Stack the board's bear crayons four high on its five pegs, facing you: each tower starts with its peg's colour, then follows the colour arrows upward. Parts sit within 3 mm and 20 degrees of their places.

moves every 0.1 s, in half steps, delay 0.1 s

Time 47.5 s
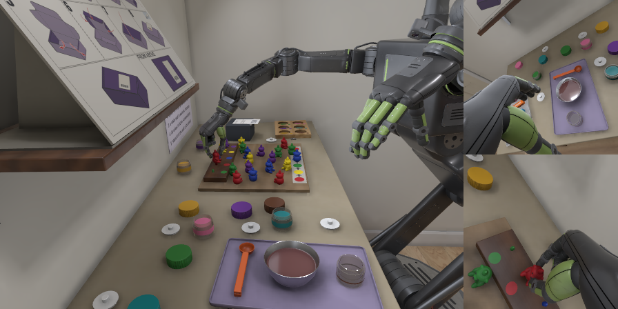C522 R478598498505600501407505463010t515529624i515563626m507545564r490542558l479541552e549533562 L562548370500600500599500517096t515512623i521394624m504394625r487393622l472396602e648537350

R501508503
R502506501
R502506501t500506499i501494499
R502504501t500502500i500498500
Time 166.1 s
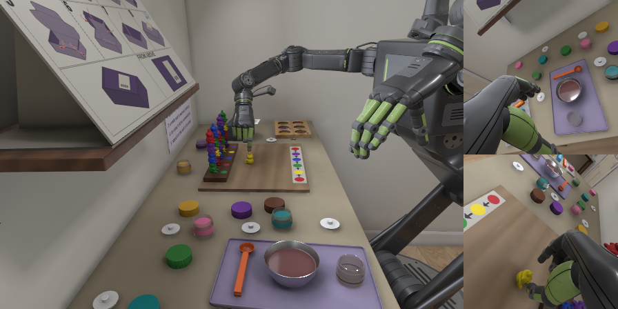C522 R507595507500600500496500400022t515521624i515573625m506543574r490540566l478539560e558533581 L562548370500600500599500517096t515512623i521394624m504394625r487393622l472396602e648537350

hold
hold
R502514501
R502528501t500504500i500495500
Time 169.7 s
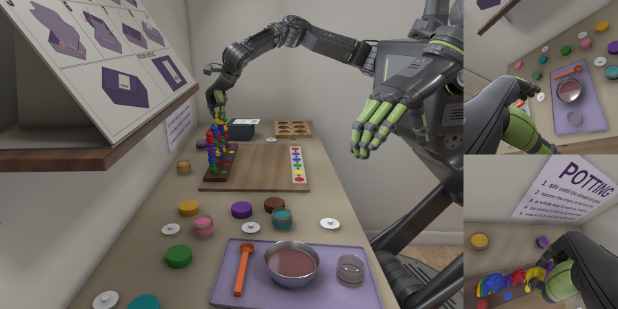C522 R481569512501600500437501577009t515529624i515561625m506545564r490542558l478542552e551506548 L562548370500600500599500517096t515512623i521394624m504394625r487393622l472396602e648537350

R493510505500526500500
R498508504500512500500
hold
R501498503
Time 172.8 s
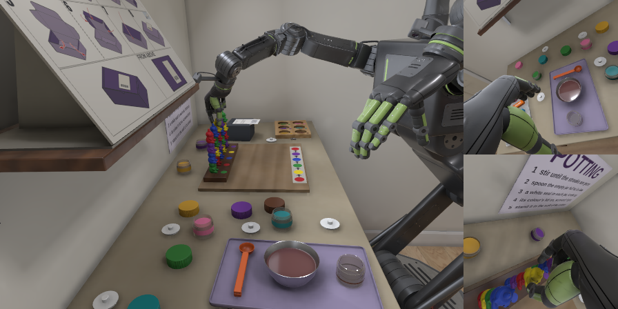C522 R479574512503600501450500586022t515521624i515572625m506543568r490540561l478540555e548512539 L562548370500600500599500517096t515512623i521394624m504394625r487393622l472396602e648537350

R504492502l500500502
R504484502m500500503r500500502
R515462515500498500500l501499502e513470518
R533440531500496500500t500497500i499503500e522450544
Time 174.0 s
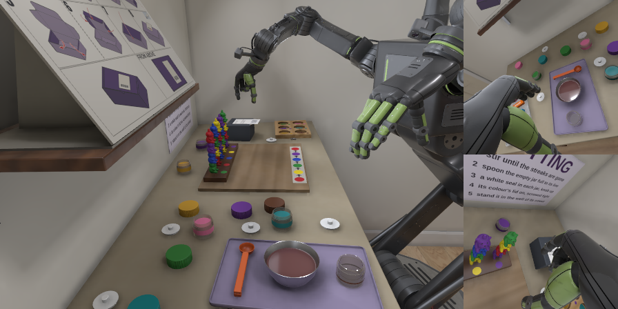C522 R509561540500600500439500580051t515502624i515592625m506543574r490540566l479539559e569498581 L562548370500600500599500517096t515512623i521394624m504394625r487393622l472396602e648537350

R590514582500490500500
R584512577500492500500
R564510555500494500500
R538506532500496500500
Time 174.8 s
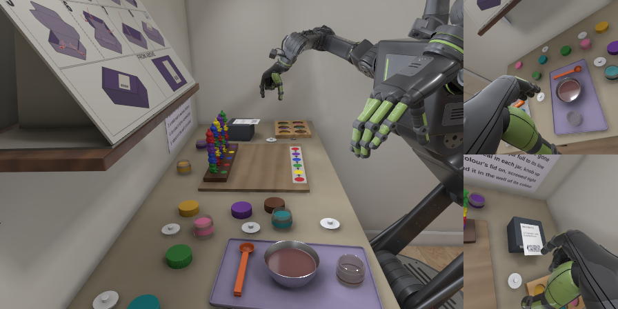C522 R533564562498600500433499574051t515502624i515592625m506543574r490540566l479539559e592516607 L562548370499600500599501517096t515512623i521394624m504394625r487393622l472396602e648537350

R490498493500492500500t500503500i500497500
R478498481500482500500t500512500i500487500
R452498458501464498500t500512500e469490481
R427500433501446498500t500512500i499488500e453490473
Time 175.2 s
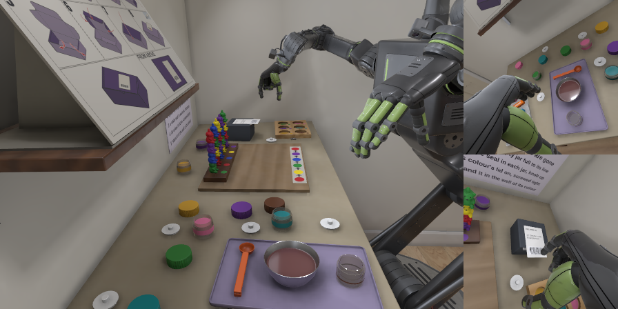C522 R531564560499600500428499570046t515505624i515588625m506543574r490540566l479539559e591515607 L562548370499600500599501517096t515512623i521394624m504394625r487393622l472396602e648537350

R410502418498434499500t500510500i500495500e448484465
R406500413498428499500t500508500i500495500
R406498413500426500500t500502500i500495500
R406498413499426502500t500502500
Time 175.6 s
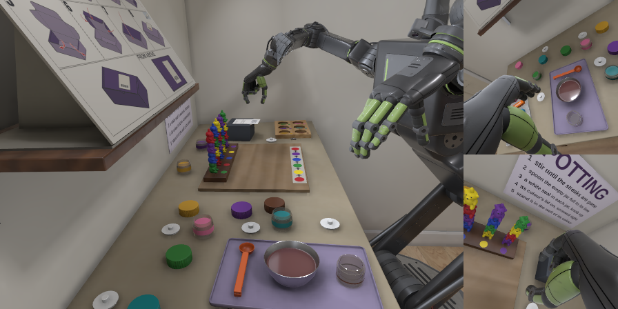C522 R513565543501600500405501531026t515519624i515576625m506543574r490540566l479539559e580512599 L562548370500600500599500517096t515512623i521394624m504394625r487393622l472396602e648537350

R404500412497426501500t500502500i500496500m500500499e442494444
R404498412497428501500t500502500i500499500m499500500e437498435 Le500502500
R408496417498430504500t501504499i501495499m500500499
R416498423498436504500t501500500i500501500m500500501
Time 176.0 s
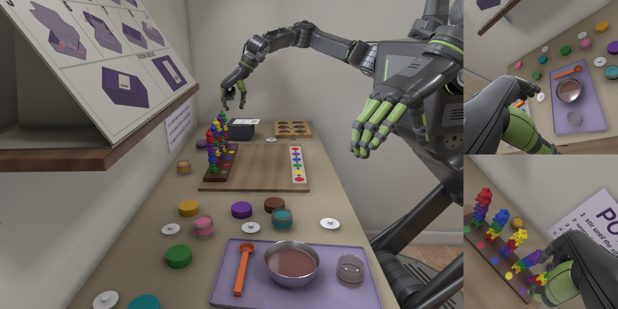C522 R493565525502600501402503478022t515521624i515572625m506543574r490540566l479539559e567510586 L562548370500600500599500517096t515512623i521394624m504394625r487393622l472396602e648538350

R441502445498454504500t500499500i500501500
R467502469498474504500
R488498489
hold
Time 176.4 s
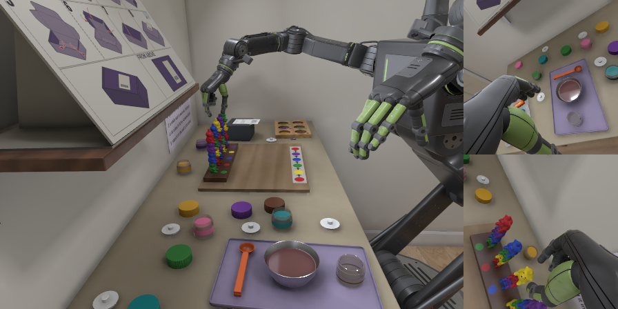C522 R480566512501600502416502446021t515521624i515572625m506543575r490540566l479539559e557515574 L561548370500600500599500517096t515512623i521394624m504394625r487393622l472396602e648537350

hold
hold
R503510504
R503520504
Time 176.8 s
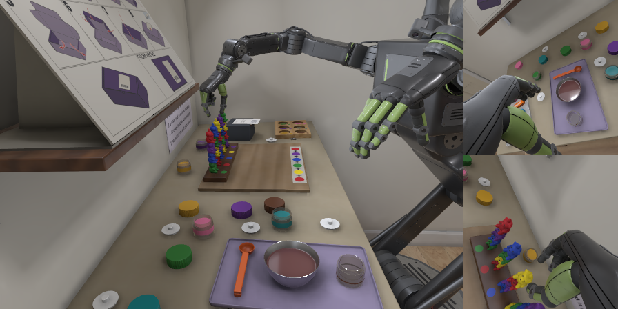C522 R480565511500600501416501445022t515521624i515572625m506543575r490540566l479539559e557515574 L562548370499600500599500517096t515512623i521394624m504394625r487393622l472396602e648537350

R503528504502502501500
R503526504
R503524504e498502499
R503522504t500505500i500496500
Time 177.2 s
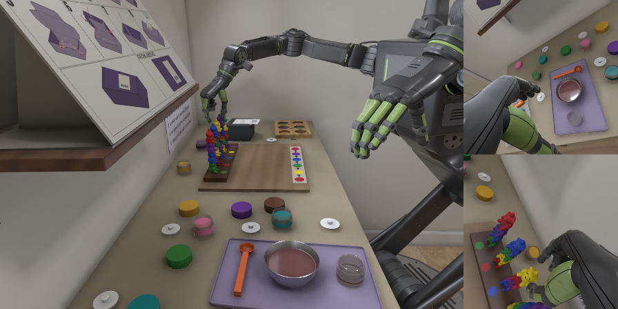C522 R480571512500600502416501446022t515521624i515572625m506543575r490540566l479539559e556517575 L562548370500600500599500517096t515512623i521394624m504394625r487393622l472396602e648537350

R502514501
R501510503i500496500
R501502503t500504500i500496500
Rt500504500i500496500
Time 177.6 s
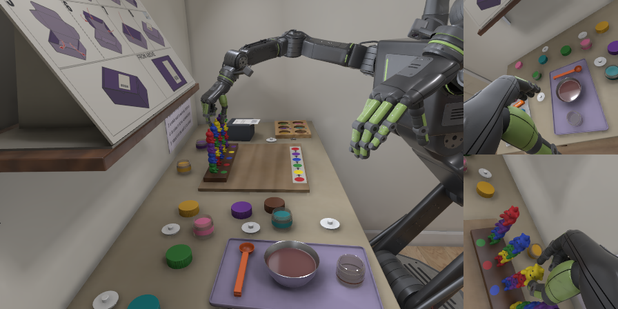C522 R480575512500600502416501446016t515525624i516569625m506543575r490540566l479539559e556518575 L562548370500600500599500517096t515512623i521394624m504394625r487393622l472396602e649536350

Ri500496500
Rt500504500i500496500
R502498501t500504500i500495500
Rt500501500i500499500
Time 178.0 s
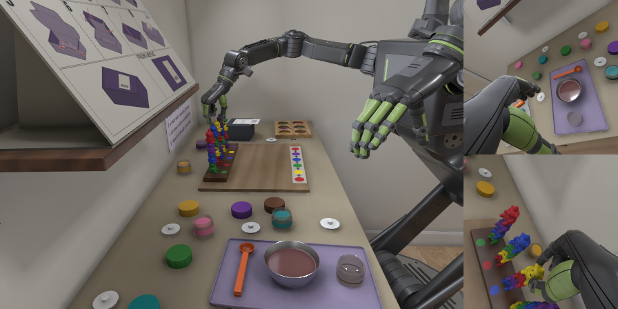C522 R480575512500600502416501446010t515529624i516565626m506543575r490540566l479539559e556518575 L562548370500600500599500517096t515512623i521394624m504394625r487393622l472396602e649536350

Rt500504498i500495498m500500498r500500499l500500499
Rt500506498i501493498m500500497r500500497l500500497
R503498504498498499500t500508498i501492498
R503496504497492501500m500500497r500500497
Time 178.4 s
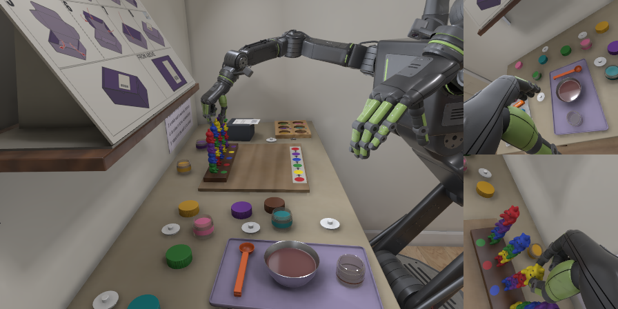C522 R480575512500600502416501446009t515530624i515563625m506544573r490540565l479539558e556518575 L562548370500600500599500517096t515512623i521394624m504394625r487393622l472396602e648536350

R502496505497488501500m500500497r500500497l501501498
R503498506496486500500m500500497l501501498
R504498505496488500500m500500497r500500497l501501498
R503498504m500500497r500500497l500500498
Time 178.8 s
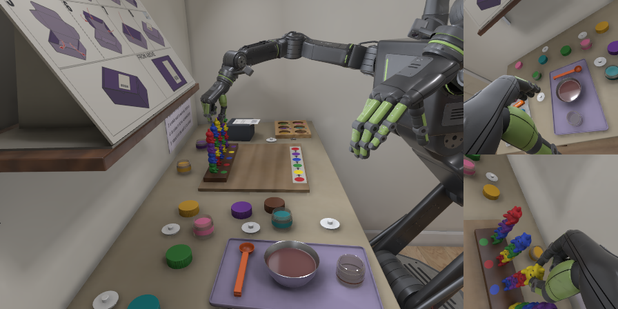C522 R480575512500600500420500440008t515530624i516563625m506544570r490540561l479540555e556520576 L562548370500600500599500517096t515512623i521394624m504394625r487393622l472396602e648536350

hold
R502500501m500500497r499501498l500501498
hold
hold
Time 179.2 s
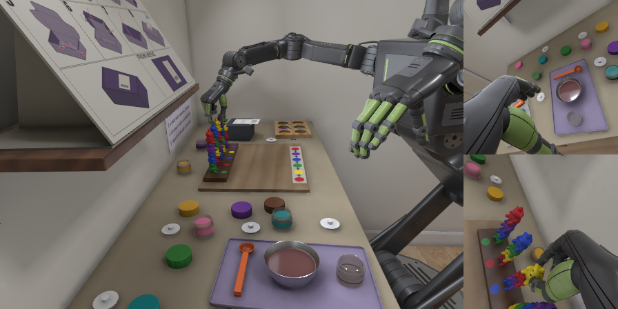C522 R480575513500600499422499438008t515530624i516563625m507544566r490540558l479540553e557521577 L562548370500600500599500517096t515512623i521394624m504394625r487393622l472396602e648536350

hold
Rt500504499i500497499
Rt500499500i500499500
R501496503t500498500i500502500
Rt500496500i500504500
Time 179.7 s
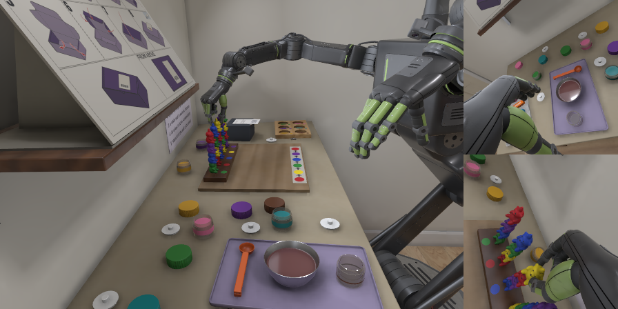C522 R480575512500600499422499438010t515529624i515564625m507544565r490541558l479541552e556521576 L562548370500600500599500517096t515512623i521394624m504394625r487393622l472396602e648536350

Rt500492500i500508500m500500502r500500502l500499502
Rt500493500m500500505l500499504
Rm500500506r500499506
Rt500499500m500500506l500500503
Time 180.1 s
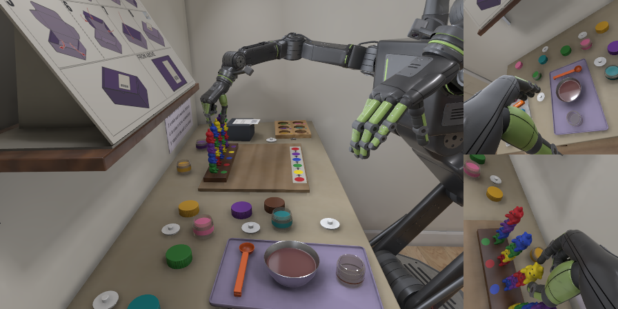C522 R480575513500600499422499438021t515522624i515571626m507543568r490541560l478540555e556521576 L562548370500600500599500517096t515512623i521394624m504394625r487393622l472396602e648536350

Rm500500505r500500504
Rr500500502l500500502
R504496502r500500502
R504494502
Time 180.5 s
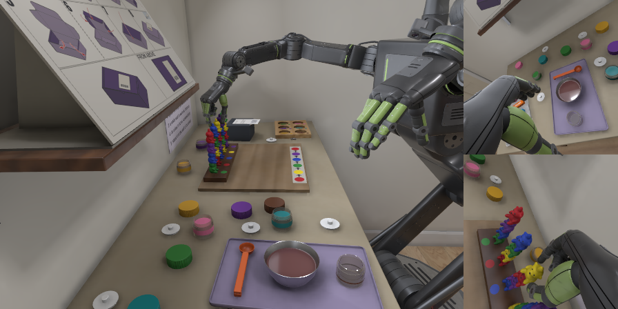C522 R480574513500600499422499438021t515521624i515572626m507543574r490540565l478540558e556521576 L562548370500600500599500517096t515512623i521394624m504394625r487393622l472396602e648536350

R502494501l501499501
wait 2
Rl500499501
hold
R501494503
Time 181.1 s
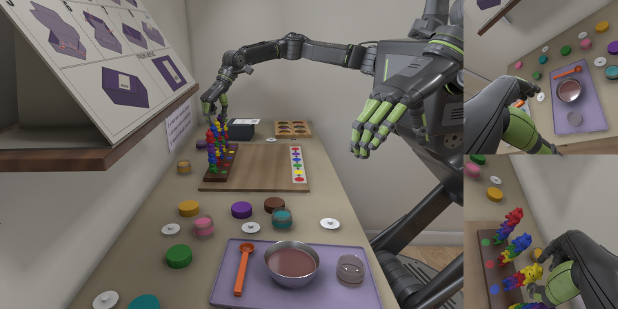C522 R480574512500600499422499438021t515522624i515572626m507543574r490540566l479539559e557520576 L562548370500600500599500517096t515512623i521394624m504394625r487393622l472396602e648536350

R501486503
R504470502
R507450504500502500500
R522442510500508500500
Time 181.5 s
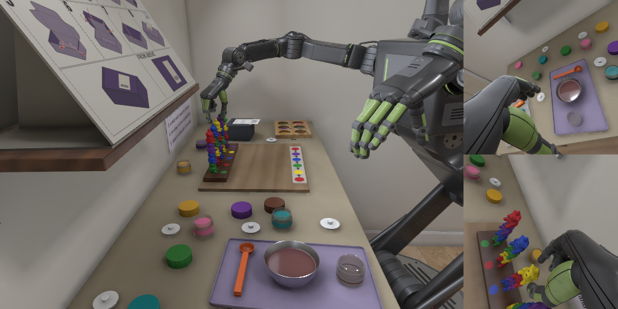C522 R480570513500600499422499438021t515522624i515572626m507543574r490540566l478539560e557520576 L562548370500600500599500517096t515512623i521394624m504394625r487393622l472396602e648536350

R549452519500520500500e534462534
R577472530500530500500t500488500i500512500e551462553
R597492539500538500500t500480500i500520500e560472562
R606506543501544498500
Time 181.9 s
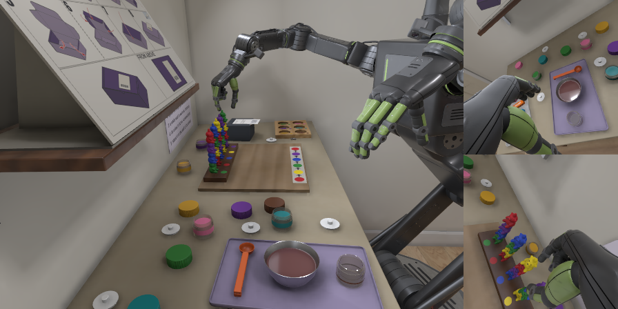C522 R495562518499600499411498455036t515512625i515582626m507543574r490540566l478539560e567511587 L562548370500600500599500517096t515512623i521394624m504394625r487393622l472396602e648537350

R609510543499546497500
R609514543499546497500
R609514543501546498500
R605514541501544498500e544508533
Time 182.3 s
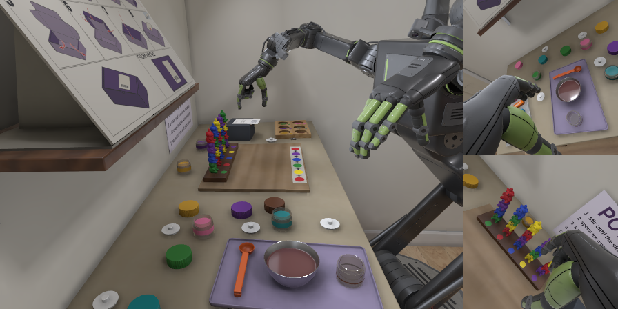C522 R515564526498600499401498484051t515502624i515592626m507543574r490540566l478539560e576512597 L562548370500600500599500517096t515512623i521394624m504394625r487393622l472396602e648537350

R598514537501542498500e538506527
R577510530501534498500
R546506520502520496500
R520502509502510496500
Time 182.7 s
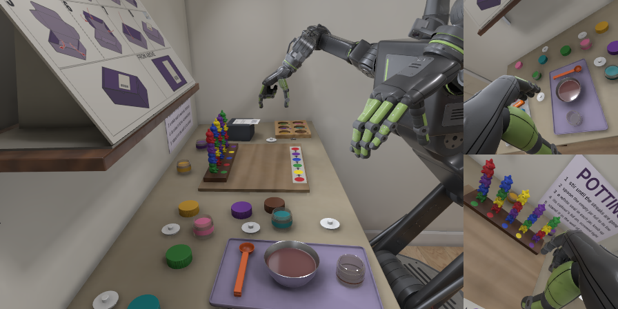C522 R533566533497600499401497511051t515501624i515592626m507543574r490540566l478539560e585514603 L562548370499600500599500517096t515512623i521394624m504394625r487393622l472396602e648537350

R507500504
R502500501
hold
hold
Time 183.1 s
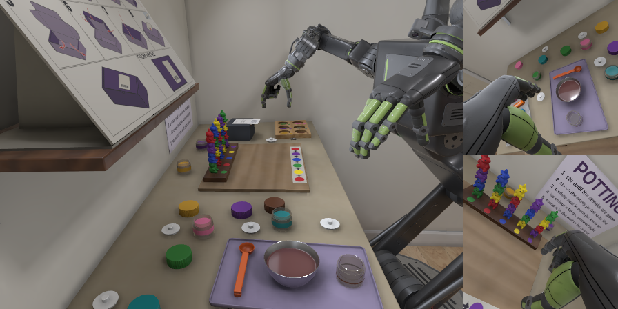C522 R534567534499600500401499514051t515501624i515592626m507543574r490540566l478539560e585515604 L562548370499600500599500517096t515512623i521394624m504394625r487393622l472396602e648537350

hold
hold
R500500500
hold
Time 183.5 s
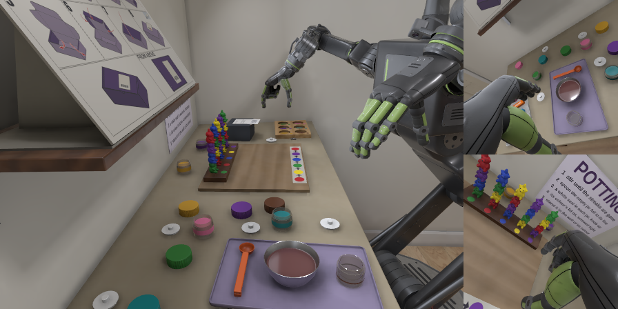C522 R534567534499600500401499513051t515501624i515592626m507543574r490540566l478539560e585514603 L562548370499600500599501517096t515512623i521394624m504394625r487393622l472396602e648537350

hold
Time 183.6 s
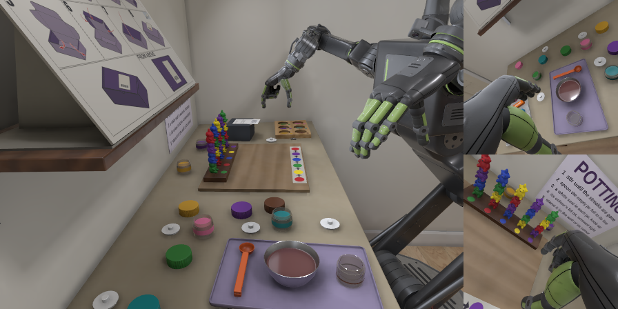C522 R534567534499600500401499513051t515501624i515592626m507543574r490540566l478539560e585514603 L562548370499600500599501517096t515512623i521394624m504394625r487393622l472396602e648537350

hold
hold
hold
hold
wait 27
done
